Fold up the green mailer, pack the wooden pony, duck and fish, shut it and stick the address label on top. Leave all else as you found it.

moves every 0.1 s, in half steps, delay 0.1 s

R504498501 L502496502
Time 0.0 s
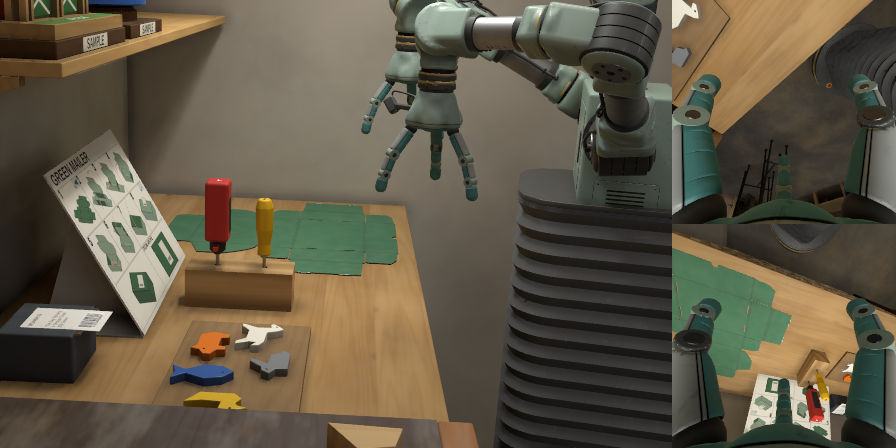C515 R536567683500600500476500403142t500418647i571541647m429541647e573519743 L539576597500600500524500597142t500582647i571459647m429459647e596514556

R504492501 L502492502
R504480501e499484496 L504478501e494482503
R503460504e499466496 L504460501e496464503
R503442504e499450494 L504440501e496446503
R503434504e501442494 L502434502e497440505
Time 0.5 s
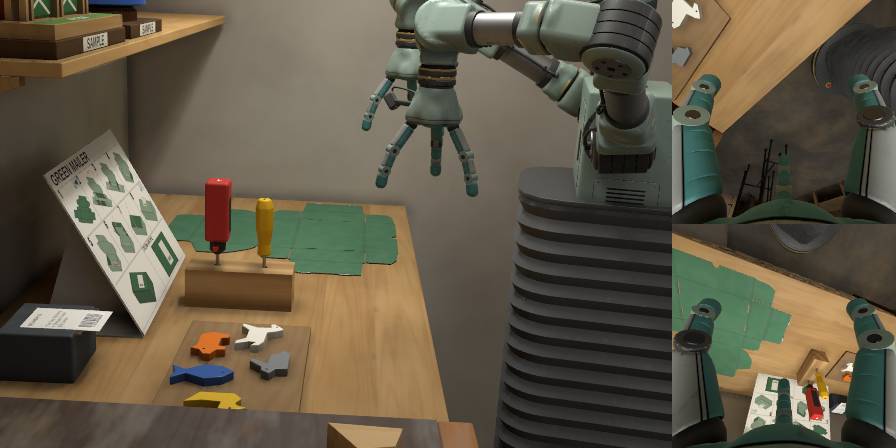C515 R536563683500600500476500403142t500418647i571541647m429541647e573514742 L539572597500600500524500597142t500582647i571459647m429459647e596509556

R504438501e499444494 L502436502e494442503
R504440501e499446494 L502440502e494444503
R502446502e497448494 L502446502e494446501
R502454502e494454499 L502456502e492452500
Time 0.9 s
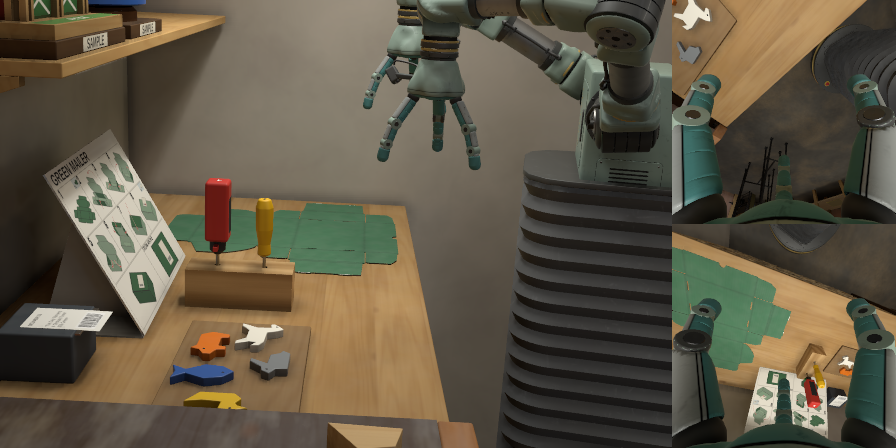C515 R537554683500600500476500403142t500418647i571541647m429541647e574506742 L539562597500600500524500597142t500582647i571459647m429459647e596502556

R502472502e494470499 L505472503e491468498
hold
hold
hold
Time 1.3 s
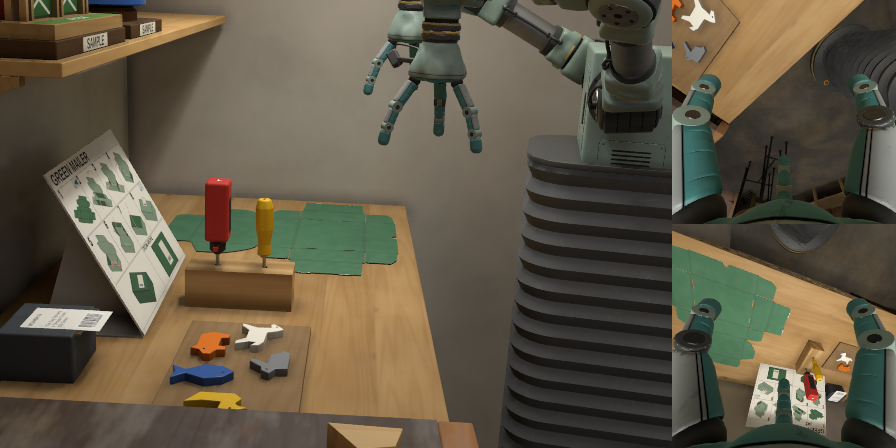C515 R536548683500600500476500403142t500418647i571541647m429541647e573500743 L539557598500600500524500597142t500582647i571459647m429459647e596495556

hold
hold
hold
hold
L504496499500498500500
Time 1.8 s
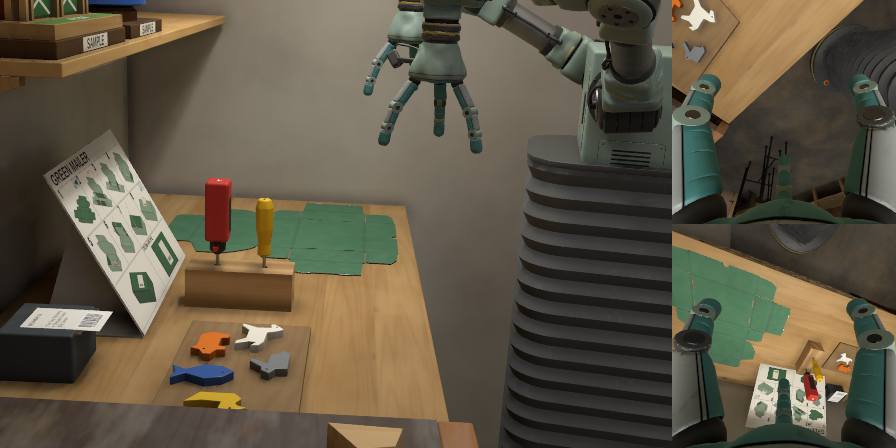C515 R536549683500600500476500403142t500418647i571541647m429541647e573500743 L539557598500600500524500597142t500582647i571459647m429459647e596496556

L503496495500496502500
L504494491502492502500
L508494488504486501500
L509494484505482503500
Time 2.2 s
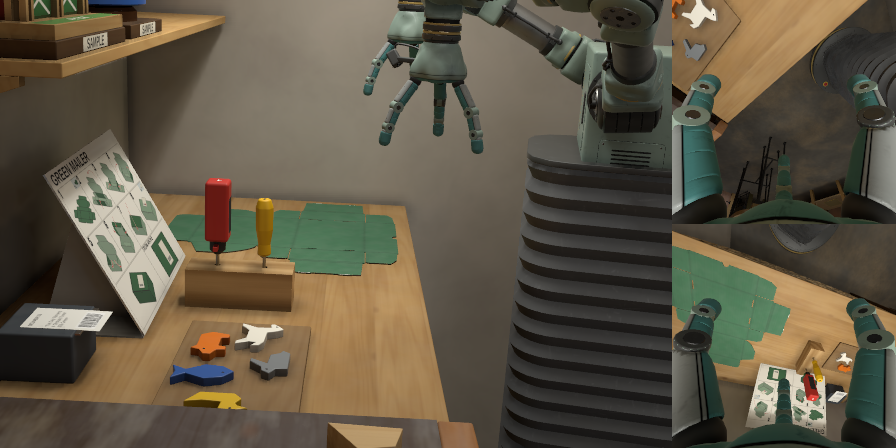C515 R536549683500600500476500403142t500418647i571541647m429541647e573500743 L539557597500600501521499598142t500582647i571459647m429459647e597496555

L510496480507478503500
L512496477509474502500e523518481
L513498475511470502500
L515498475511468502500
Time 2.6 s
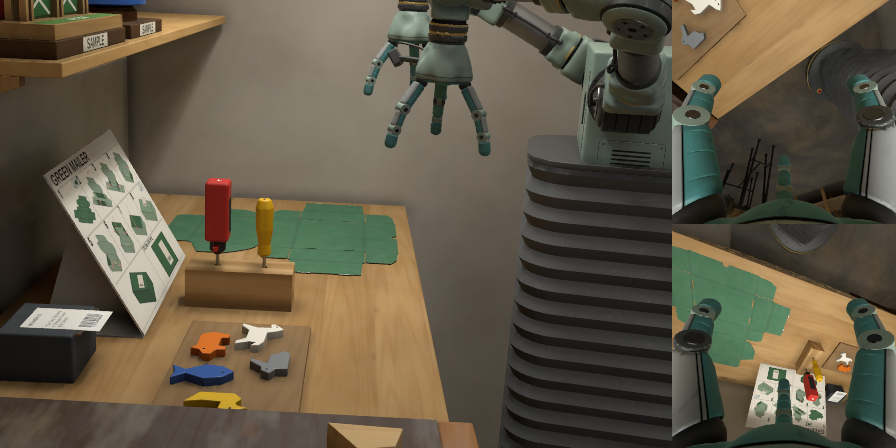C515 R536549683500600500476500403142t500418647i571541647m429541647e573500743 L540557593498600505508495600142t500582647i571459647m429459647e600499552

L515500475513464502500
L516504477515462501500
L514508479518460499500
L513510481520460498500
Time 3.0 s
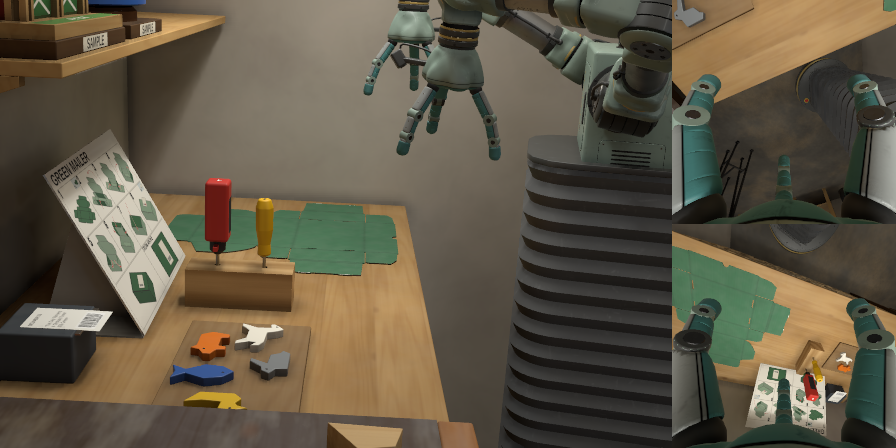C515 R536548683500600500476500403142t500418647i571541647m429541647e573500743 L542557589495599513487487598142t500582647i571459647m429459647e605505547

L511514486520460496500
L511516492522460496500
L508518500521460494500e506564478
L505520507523460492500e498572480
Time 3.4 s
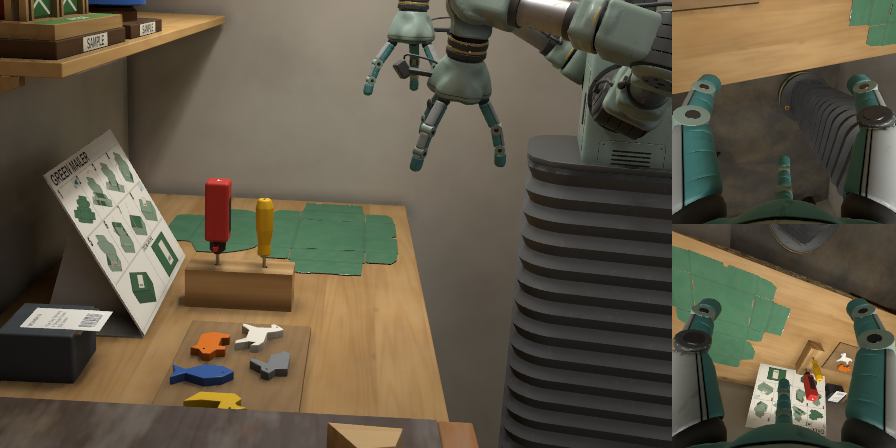C515 R536548683500600500476500403142t500418647i571541647m429541647e573500743 L543560586493597524464475590142t500582647i571459647m429459647e609515542

L501522516522460488500e487574484
L498524523522460486500e478572490
L494526530521460482500e468574494
L491524538519462480500e459568500
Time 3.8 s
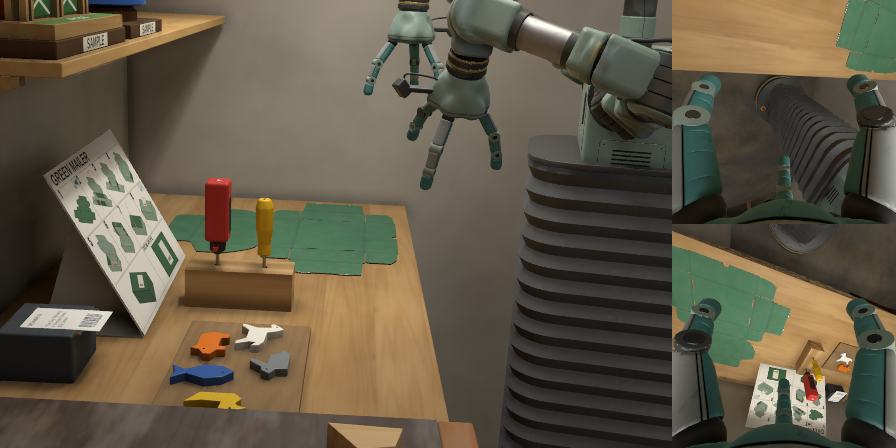C515 R536549683500600500476500403142t500418647i571541647m429541647e573500743 L543564589492593535442467574142t500582647i571459647m429459647e609527539

L489522547516462479500e452562503
L486518554512464479500e445558511
L485514560510466478500e438554516
Re499500494 L484508564506468478500e433544521
